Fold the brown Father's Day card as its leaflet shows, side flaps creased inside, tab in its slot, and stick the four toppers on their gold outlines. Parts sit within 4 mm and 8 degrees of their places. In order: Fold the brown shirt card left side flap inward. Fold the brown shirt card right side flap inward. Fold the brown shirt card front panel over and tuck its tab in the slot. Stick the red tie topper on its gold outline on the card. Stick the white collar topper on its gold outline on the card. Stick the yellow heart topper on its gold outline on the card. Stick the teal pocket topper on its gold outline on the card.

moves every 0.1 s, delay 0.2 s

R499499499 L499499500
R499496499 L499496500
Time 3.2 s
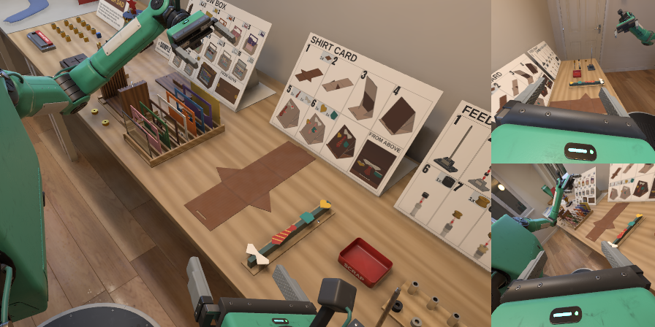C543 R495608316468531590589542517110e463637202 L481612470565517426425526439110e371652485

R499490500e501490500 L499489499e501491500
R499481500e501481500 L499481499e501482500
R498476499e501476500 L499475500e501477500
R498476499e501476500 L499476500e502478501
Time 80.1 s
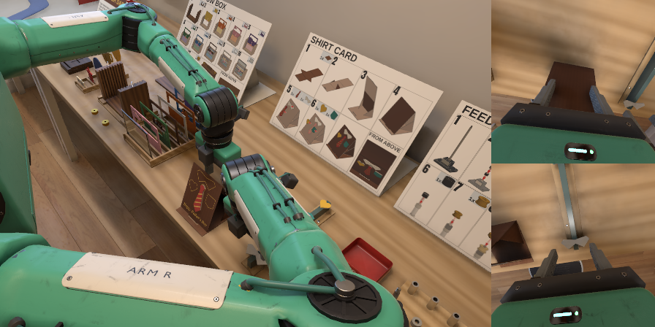C543 R503674367503600502565500424065e516581280 L484667412500600500567500426070e429603486

R497499499500500500500
R499500500500500500515
R501506499499500501500
R501512498498501502500
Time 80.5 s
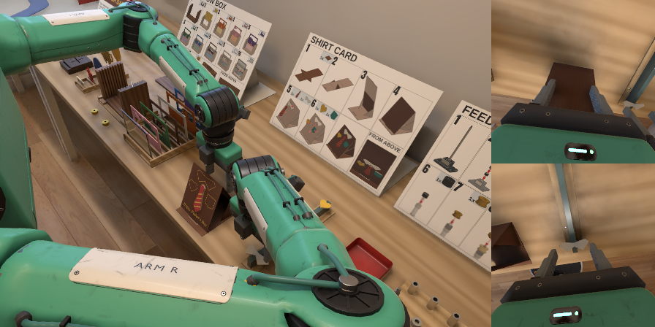C543 R503674367502600502565500424071e517582282 L485668412500600500567501426070e429602486

R500513499
R499512499
R499507500
R499503500
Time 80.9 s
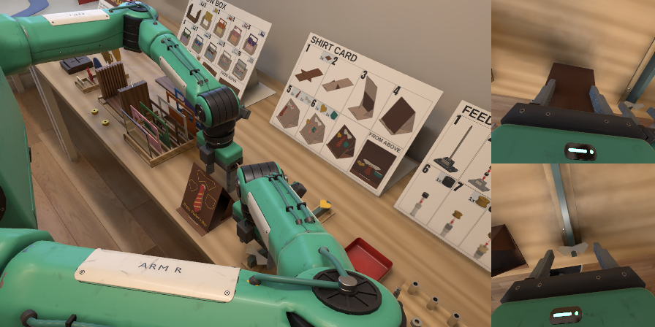C543 R504679367500600500565500424080e517584283 L485668412500600500567501426070e429602486

hold
hold
R499499500500500500494
hold
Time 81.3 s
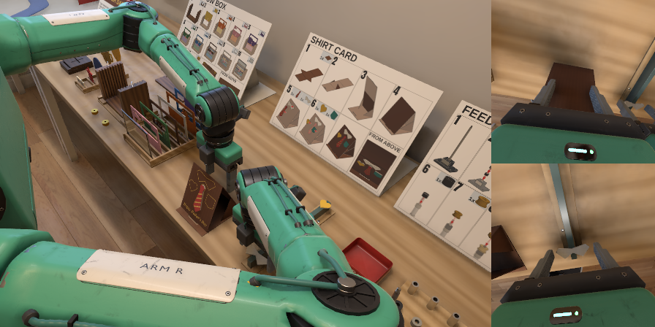C543 R504681367500600500565500424080e517586283 L485668412500600500567501426070e429602486

hold
hold
R499499500500500500492
hold
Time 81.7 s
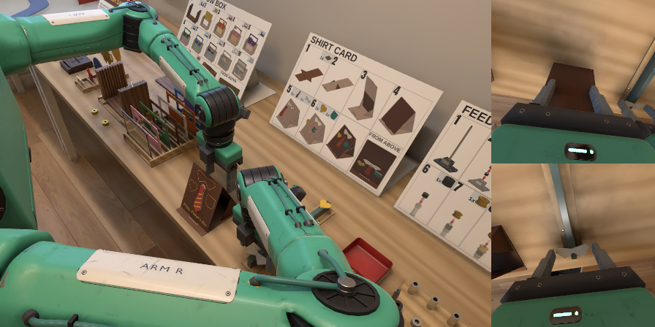C543 R504681367500600500565500424074e517586283 L485668412500600500567501426070e429602486

hold
hold
hold
R499498500
R499497500
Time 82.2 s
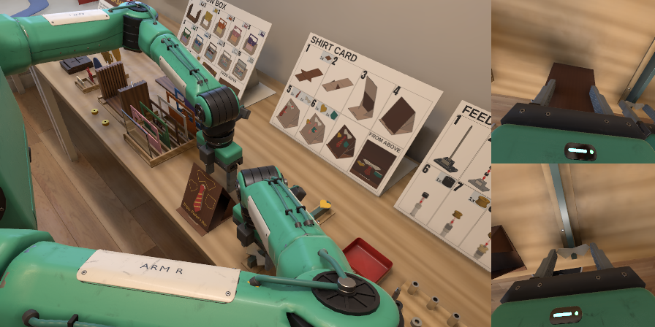C543 R504681367500600500565500424067e517586283 L485668412500600500567501426070e429602486

R498494500
R498493500
R499495500
hold
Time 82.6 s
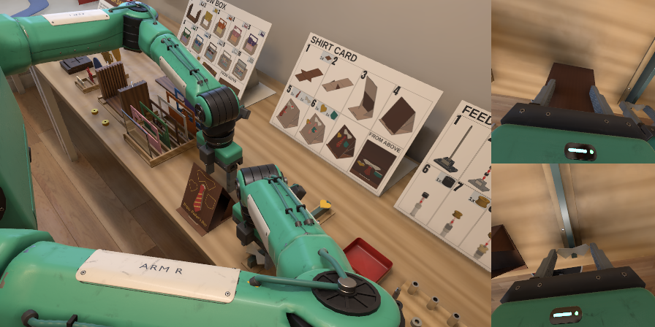C543 R504679367500600500565500424067e517585283 L485668412500600500567501426070e429602486

hold
R498487500501500499500
R496476500503500497500
R490472502507499491500
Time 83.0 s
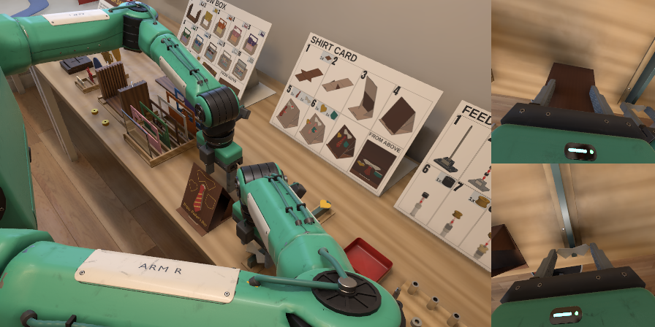C543 R504677367500600500565500424067e517584282 L485668412499600500567501426070e429602486

R483477503512499485500
R479481505517499481500
R478485505519499479500
R477490506520499477500
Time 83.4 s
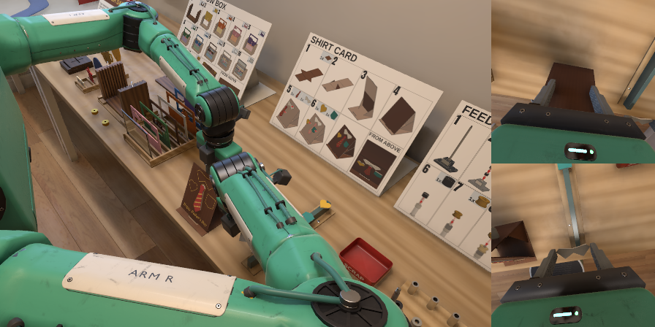C543 R498667368519597517566500425067e515581276 L485668412500600500567501426070e429602486

R477494506520499477500e501528503 Le501501499
R477496509519499478500
R478496513517499480500
R479495520514500483500
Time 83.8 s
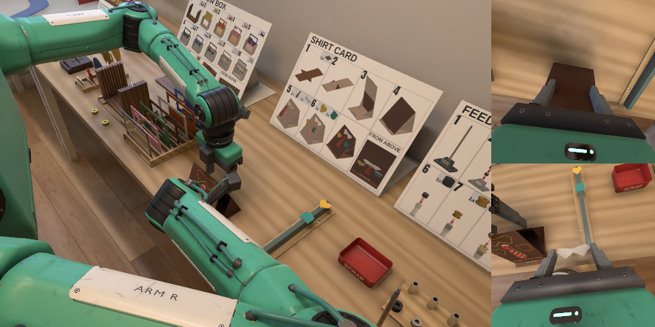C543 R490664370544580540567501425067e515588275 L485668412500600500567501426070e429602486

R480494526512500486500
R480493533509499489500
R481492536507499491500
R481491538506500492500
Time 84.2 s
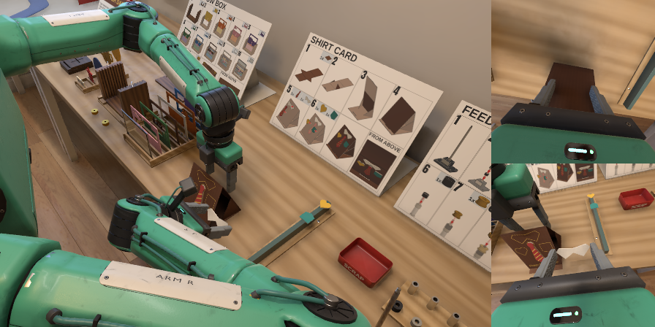C543 R482662379559559554567501426067e516603288 L485668412500600500567501426070e430602486

R481491538506500492500
R480490538506500493500e491514551
R482491535506500493500e491509546
R488494521504500495500
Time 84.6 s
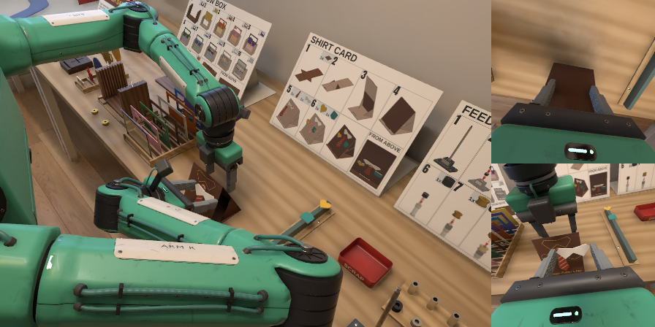C543 R473658397566546560567500426067e513613315 L485668412500600500567501426070e430602486

R495497507
hold
hold
hold
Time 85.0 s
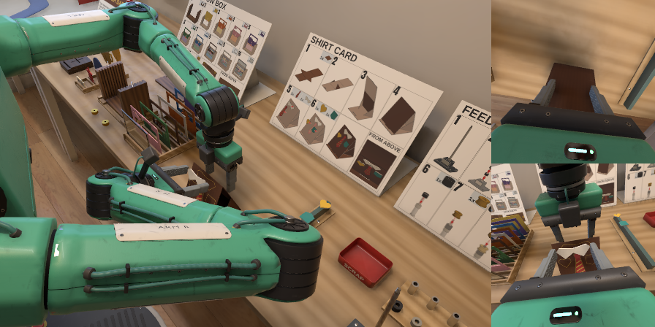C543 R470657403568541561567500426067e511615323 L485668412500600500567500426070e430602486

hold
R505505501
R510509502500499500500
R510509503
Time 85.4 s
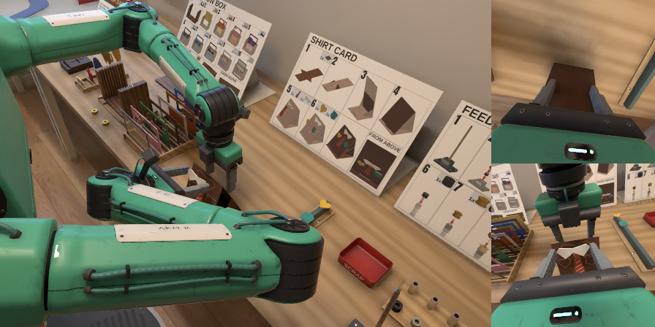C543 R470657403568541561567500426067e511615323 L485668413500600500567500426070e429602486

R507505504
hold
hold
R499499500
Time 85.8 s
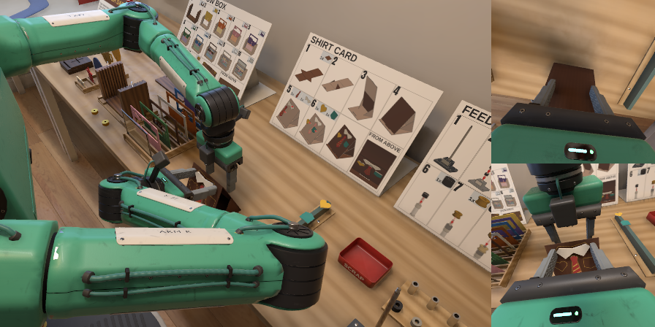C543 R474660405567541562568500427067e512614320 L485668412500600500567501426070e429602486

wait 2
R500498501
R500498502
R501500502
R503501503
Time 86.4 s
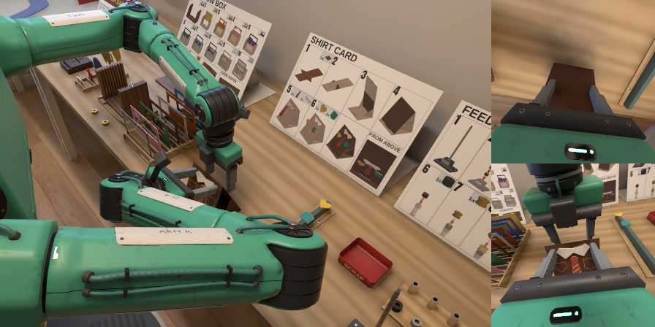C543 R474660405567541562568500427067e512614320 L485668412500600500567501426070e429602486

R504502503
R504501503
R503502502
hold
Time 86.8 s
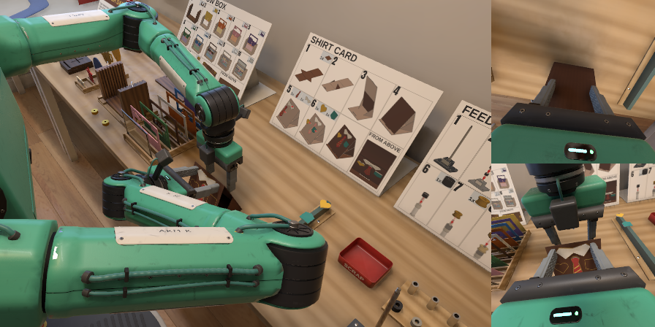C543 R475660406567541562568500427067e512614320 L485667413500600500567500426070e429602486

hold
R503502503500501500500
R504503504499502500500
R505503503
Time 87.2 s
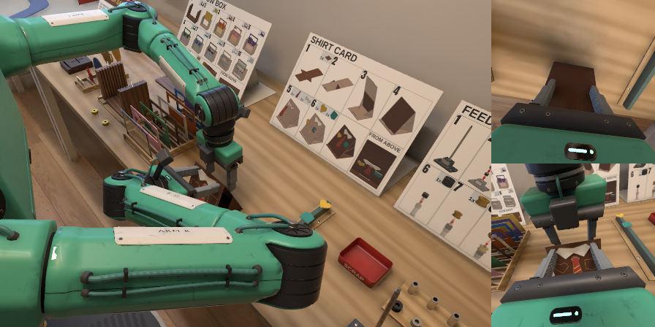C543 R476660407568541561567500426067e512614321 L485667413500600501567500426070e429602486

hold
R504503502
R503503502500501500507
R501501499500500500500
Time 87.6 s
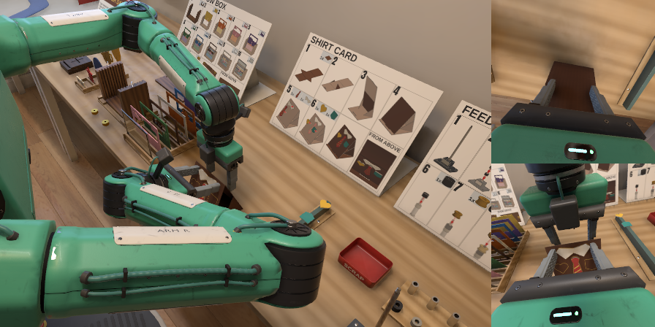C543 R476661407568541561567499426067e511614321 L485667413500600501567500426070e430602486

R498499497500499500500
R498498497500499500500
R498498498
hold
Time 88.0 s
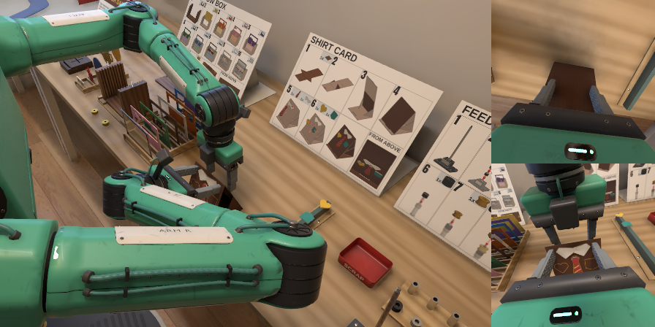C543 R475661406567541561567500426074e512614321 L485668413500600501567500426070e430602486

hold
hold
R490494489
R484490478501501502500
R493495468502504509500
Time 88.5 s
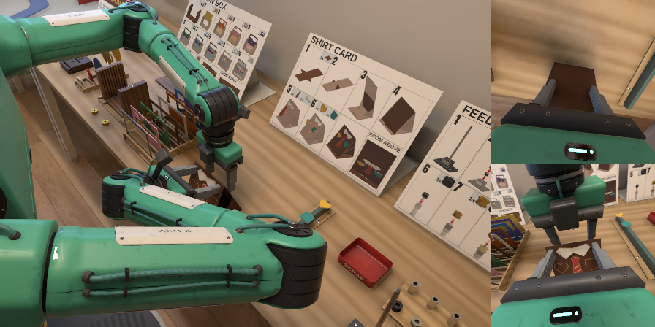C543 R475660406568541561567500426074e512614321 L485668413500600500567500426070e429602486

R509503461503508516500
R520508456504511520500e507497434
R525510455504512522500
R528510461504513522500
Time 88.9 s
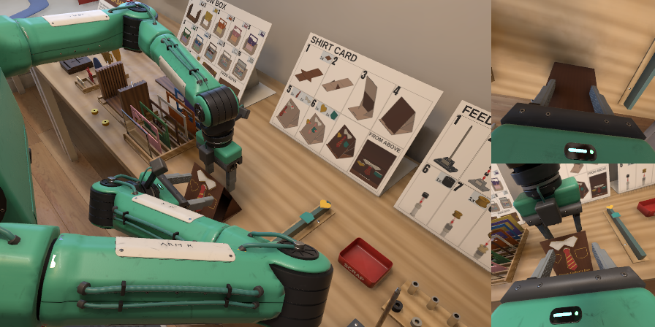C543 R474659394566548558562509422074e513616310 L485668413500600500567500426070e429602486

R530509469503515522495
R533507484501517521500
R537505497500519521496
R541503511499521520500e504487502
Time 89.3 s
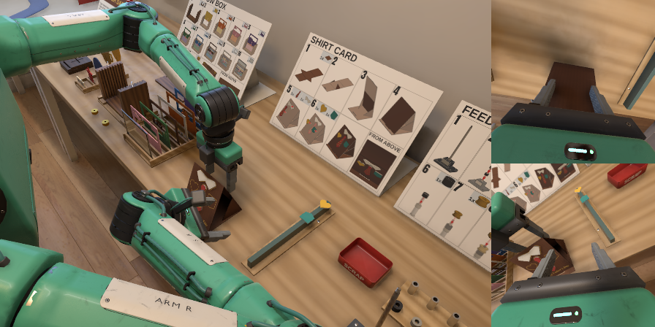C543 R487664377557567547536532412069e512611278 L485667412500600500567501426070e429602486

R543501519498522519495e507487517
R543500524497523519500e507493526
R543500524497523519495e506496527
R543500524497523519500
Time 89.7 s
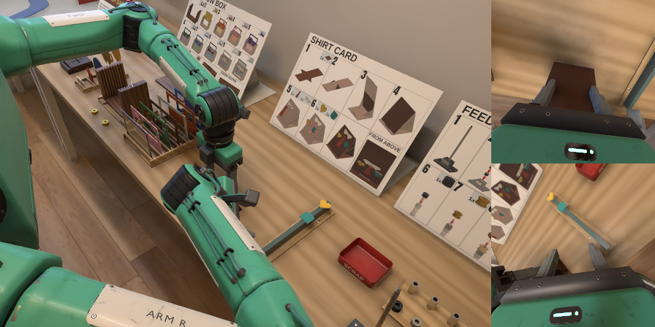C543 R503665381548582532502535406060e514607279 L485668412500600500567501426070e429602486

R543500523497522518495
R542501523497522518500
R543501523497523519494
R544501524497523519500
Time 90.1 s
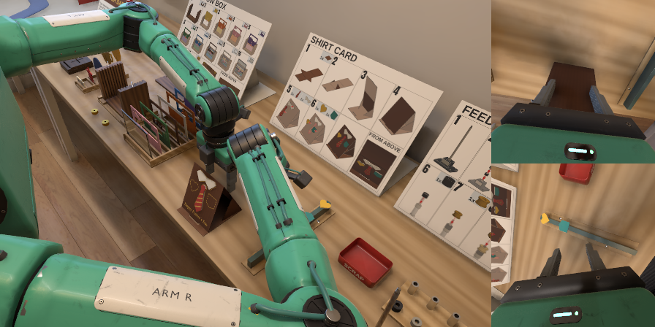C543 R521666391531594513463525411050e516606292 L485668412500600500567501426070e430602486

R542503522497522517500
R531510516498516512500
R518517509499510507500
R508514503
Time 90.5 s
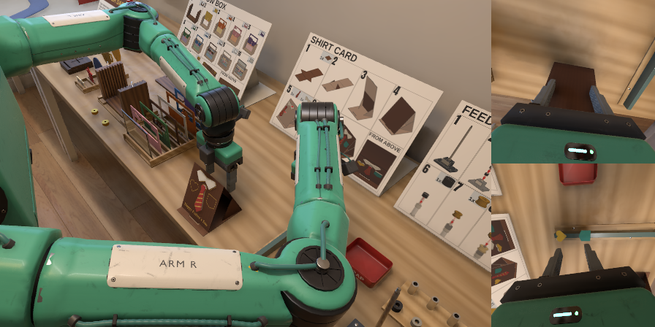C543 R540668401506600502431505428044e515607310 L485668412500600500567501426070e429602486

R502505500500501500500
hold
hold
R501513499500501499500
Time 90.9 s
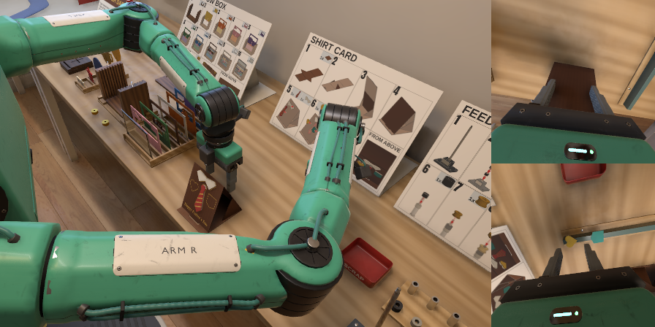C543 R545673404499600500425499434044e514609316 L485668412500600500567501426070e430602486

R503525498500502499500
R502523498
R501512499e498503504
R499504499
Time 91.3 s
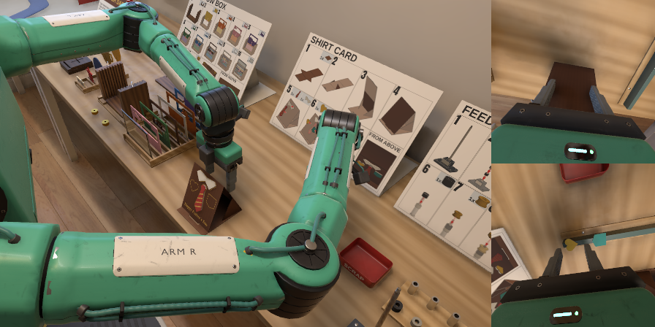C543 R545678404500600500424500435044e513612317 L485668412500600500567501426070e429602486

R499500499
hold
hold
R499500500
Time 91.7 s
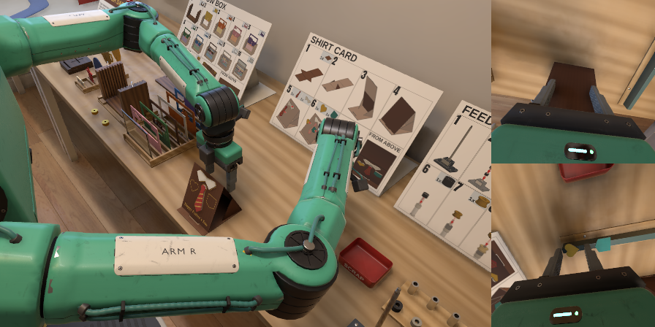C543 R546681404500600500424500436045e513613317 L485668412500600500567501426070e429602486

R499501500
hold
hold
R499501500500500499481
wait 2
R499501499
R499493499501500500497
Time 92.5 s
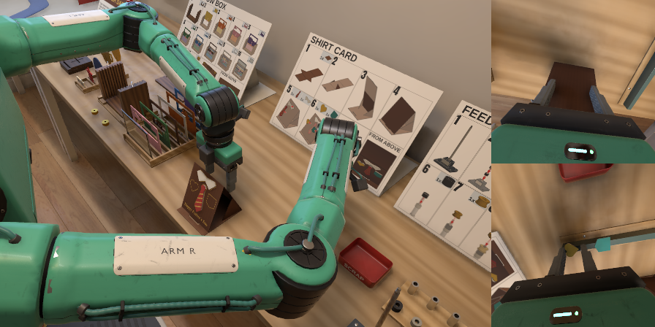C543 R546681404501600500424500435027e513613317 L485668412500600500567501426070e429602486

R498479499
R491470495503500497496
R478474489505500493509
R466482482508500491500
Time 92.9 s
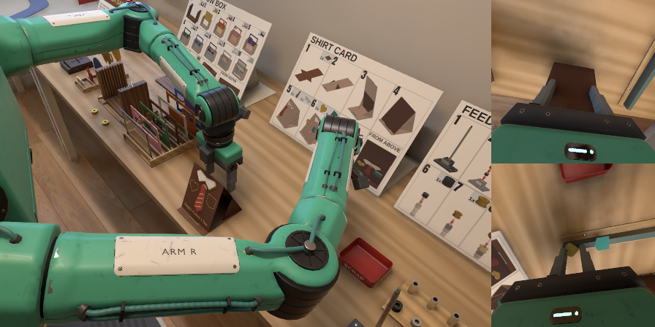C543 R545676404501600501424501435026e514610314 L485668412499600500567501426070e429602486

R459486478510499489500
R456489477511499488500e498503450
R454490477511499488500e496502455
R454491477511499488500
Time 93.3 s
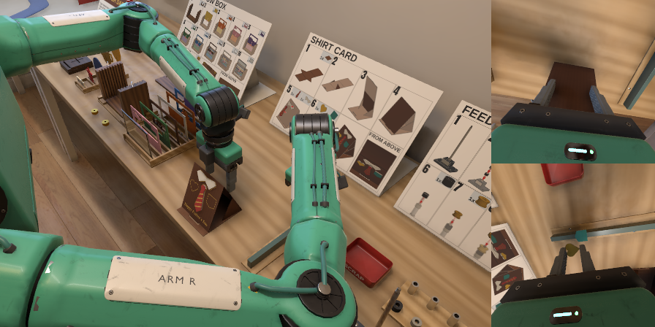C543 R531669396516598513426521436026e515610293 L485668412500600500567501426070e429602486

R455493477511499487500
R455496476512499486500
R454499476512499485500
R454500477513499485500
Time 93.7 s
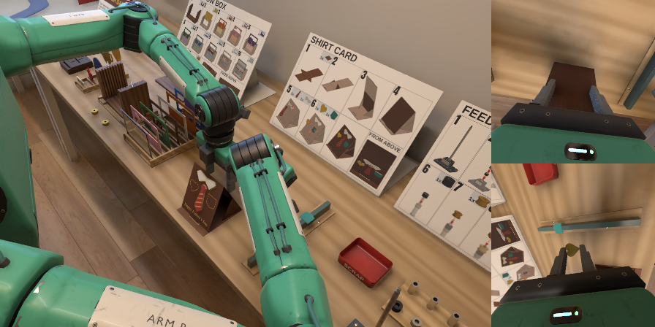C543 R513665386534589530433545441026e511614276 L485668412500600500567501426070e429602486

R455501479513499485500
R457501485512499486500
R460501494510500487500e489528503
R464501508509500489500
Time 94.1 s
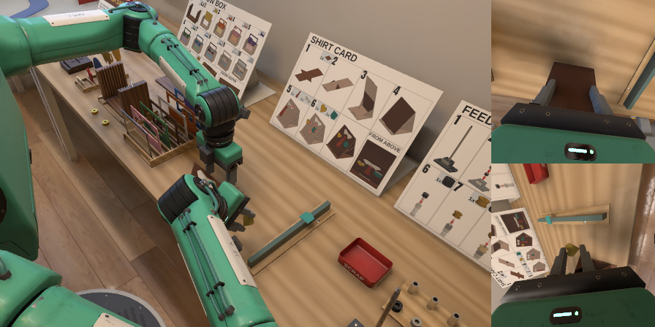C543 R496665377549575544444566450026e506621268 L485668412500600500567501426070e429602486

R468502522507500490500
R470503532506500492500
R472503537506500493500e493530551
R473504537506499493500e491525550
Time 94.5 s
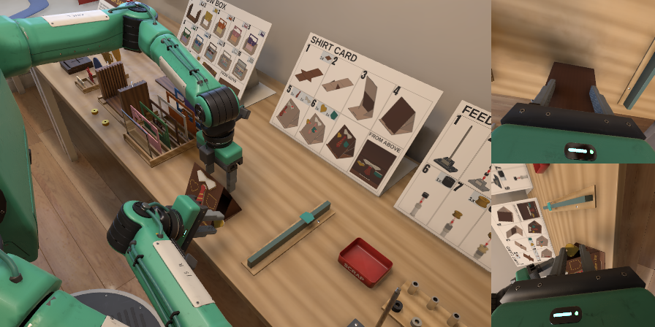C543 R479665381561558554457581461026e501638280 L485668412500600500567501426070e430602486

R473503537505499493500e488523548
R473503537505500493500e485522547
R473503537505500493500e483520546
R479503529504499495500e487513534
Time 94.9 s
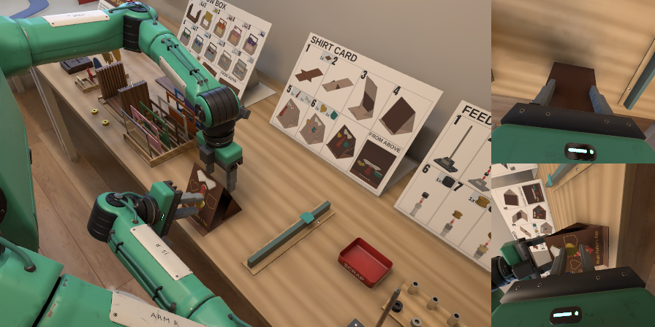C543 R470667395565549558464587467026e498646296 L485668412500600500567501426070e430602486

R489501514
R497499502501500499500
hold
hold
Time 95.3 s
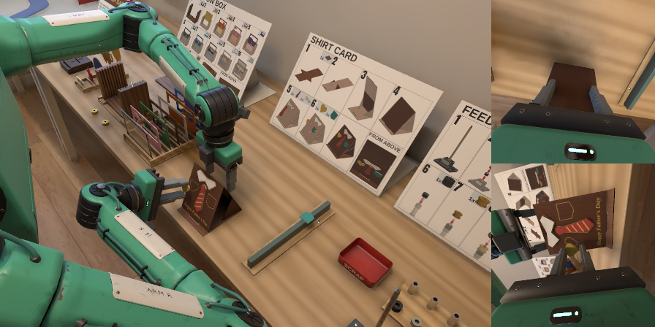C543 R461668407568541561470591472026e492652310 L485668413500600500567500426070e430602486

hold
hold
R506502504500499501500
R511505508
R511505508500499501500
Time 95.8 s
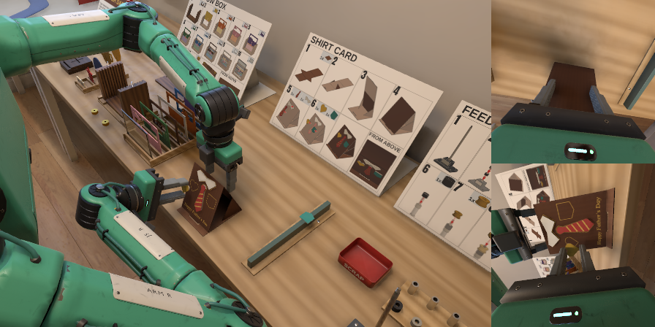C543 R462668407568540561471591472026e492651310 L485668413500600500567500426070e429602486

R507504506
R507504506
R507504506
R506503504
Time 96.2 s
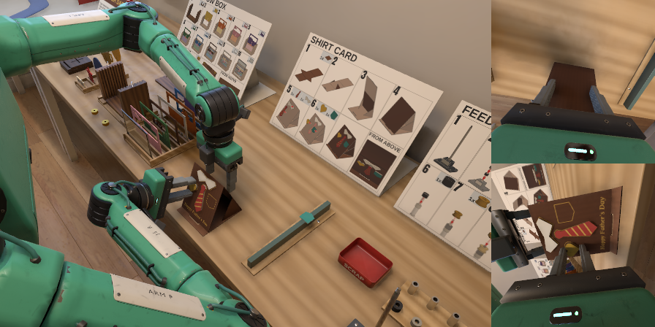C543 R466670410567541562470591472026e493650309 L485668413500600500567501426070e429602486

hold
hold
R504503502500500500514
R502501500500500500507
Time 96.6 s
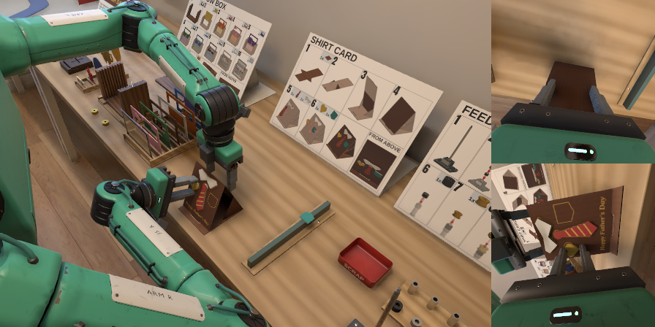C543 R466670411567541562470591472026e494650309 L485667413500600501567501425070e430602486

R499501498
R499501498
hold
hold
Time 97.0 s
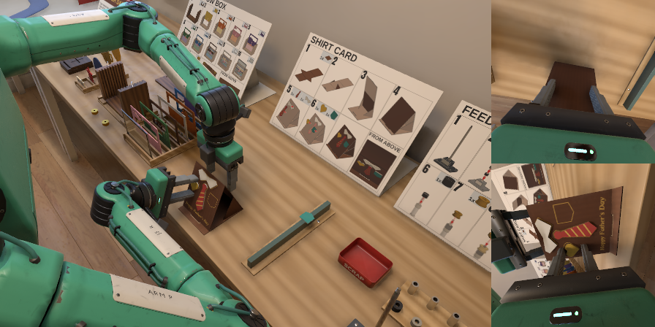C543 R466670410567541562470591472033e493651309 L485667413500600501567501425070e430602486

hold
hold
R491494490e502498500
R485488480499500501500
R495488471497500503500
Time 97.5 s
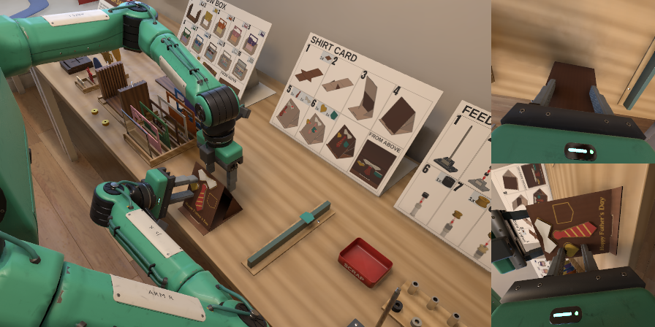C543 R466670410567541562470591472033e493651309 L485667413500600501567501425070e430602486

R511493465495500505500
R524495460494500507500e516479453
R529495459493501509500e517473447
R531495459493501509500e515467445
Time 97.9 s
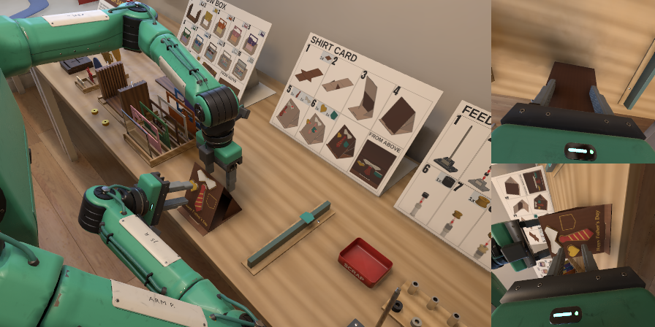C543 R465667399565546560466589468033e496648301 L485668413500600500567500426070e430602486

R531496460493500509500e511463444
R532497466492500509500
R533498475491501510500
R536498488489501512500
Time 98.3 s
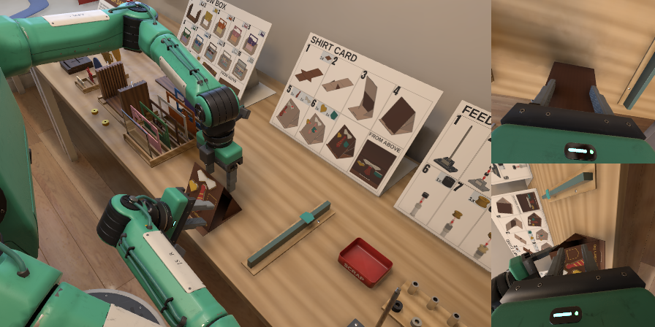C543 R478665382558560555455580460033e502635278 L485668412500600500567501426070e429602486

R539499499488501514504
R541500509487501515500
R542501516486501516500
R542501520486500516500e516478528
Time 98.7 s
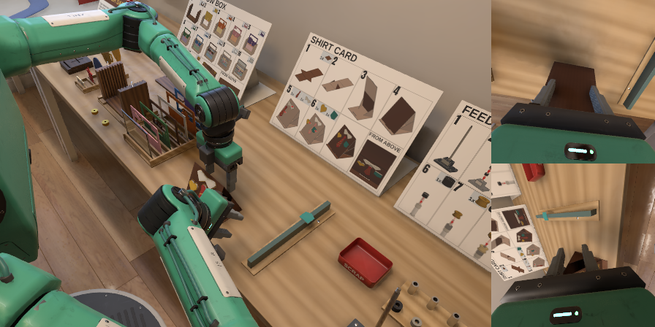C543 R496665377545579542441561448037e507619269 L485668412500600500567501426070e429602486

R541501520486500516507e515480533
R542500519486501516500
R542501519486501516500
R541502519486501516500
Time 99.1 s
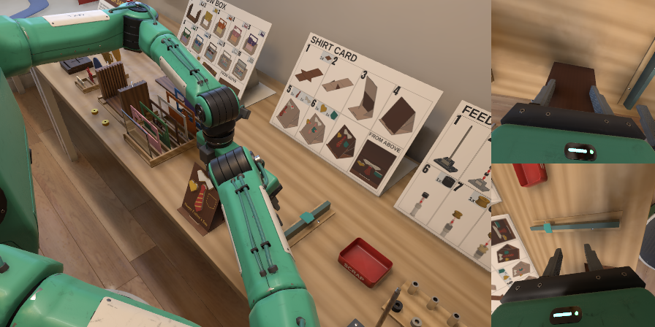C543 R514666385525594523430534438044e513611282 L485668412500600500567501426070e430602486

R539503518487501515500
R528509513491501511500
R516516507494500506500
R506513502
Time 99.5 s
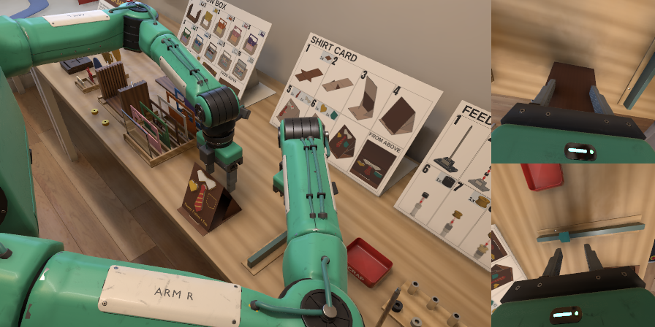C543 R532668393503600504425505434044e516608300 L485668412500600500567501426070e430602486

R502505500
hold
hold
R499513500500501500500
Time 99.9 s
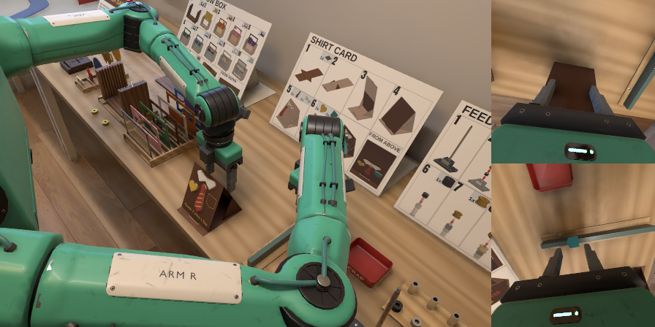C543 R534672394499600500425500434044e515610303 L485668412500600500567501426070e430602486

R500526499
R499524499
R500512499
R499504500
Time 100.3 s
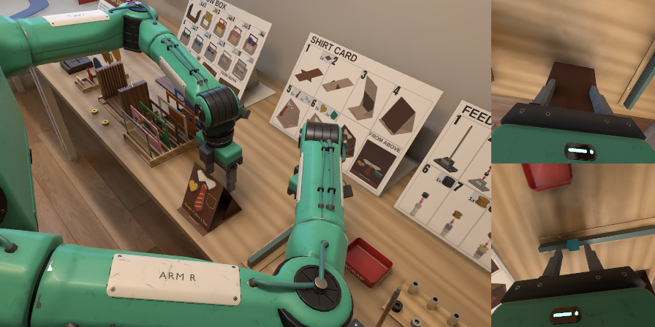C543 R535680394499600500424499435044e514614304 L485668412500600500567501426070e429602486

R499500500500500499500
hold
hold
R499500500500500500483
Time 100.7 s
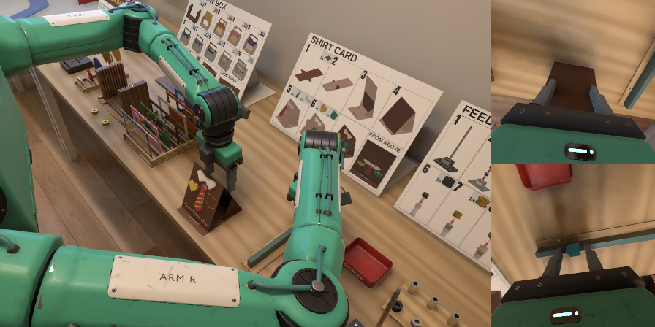C543 R535681394500600500424500435044e514614304 L485668412500600500567501426070e429602486

hold
hold
R499500499501500500497
hold
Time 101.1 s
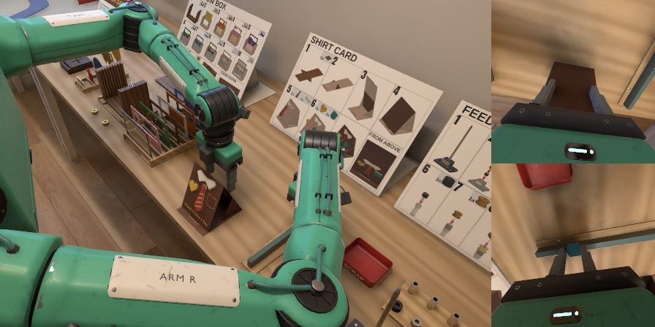C543 R535681394500600500424500435029e514614304 L485668412500600500567501426070e429602486

hold
R498493499500500499496
R498479499500500499508e503489499
R495471498500494498500e504485497
